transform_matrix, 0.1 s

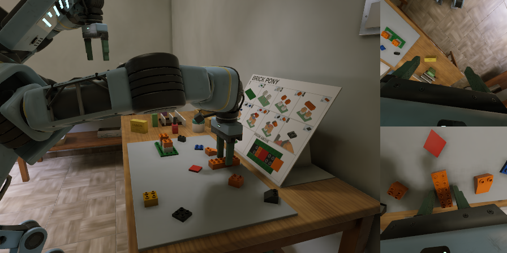R 551 -505 35, -1 0 -100, 49 87 0, 45. L 478 52 334, 0 0 -100, 0 100 0, 110. Base. Camera -32 -850 347, 73 61 -30, 64 -77 0
right matrix: -0.873 0.488 -0.010 0.551 0.488 0.873 0.002 -0.505 0.010 -0.003 -1.000 0.035; gripper: 0.045
left matrix: -1.000 0.000 0.000 0.478 0.000 1.000 0.000 0.052 0.000 0.000 -1.000 0.334; gripper: 0.110
base: 0.000 0.000 0.000

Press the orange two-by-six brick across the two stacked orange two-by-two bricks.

right matrix: -0.873 0.488 -0.009 0.551 0.488 0.873 0.002 -0.505 0.009 -0.002 -1.000 0.028
